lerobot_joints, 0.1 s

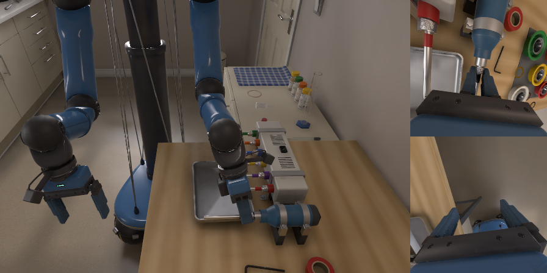R joints 3 34 87 8 -108 -166, 652 -212 957, 22 13 -97, -21 -96 -18, 94. L joints -8 40 69 -14 -89 -93, 729 177 935, 37 19 -91, 92 -18 34, 17. Torso joints 660. Camera 1108 -27 1520, -76 19 -62, 23 97 1
{"right_j1.pos": 2.8, "right_j2.pos": 33.8, "right_j3.pos": 86.6, "right_j4.pos": 8.5, "right_j5.pos": -108.1, "right_j6.pos": -166.1, "right_grip.pos": 100, "left_j1.pos": -8.2, "left_j2.pos": 39.9, "left_j3.pos": 69.2, "left_j4.pos": -14.1, "left_j5.pos": -88.6, "left_j6.pos": -92.6, "left_grip.pos": 18, "t1.pos": 660.0}

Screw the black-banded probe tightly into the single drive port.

{"right_j1.pos": 2.7, "right_j2.pos": 33.9, "right_j3.pos": 86.4, "right_j4.pos": 8.5, "right_j5.pos": -108.0, "right_j6.pos": -166.1, "right_grip.pos": 100, "left_j1.pos": -8.3, "left_j2.pos": 48.6, "left_j3.pos": 54.2, "left_j4.pos": -14.6, "left_j5.pos": -93.3, "left_j6.pos": -93.8, "left_grip.pos": 0, "t1.pos": 659.8}
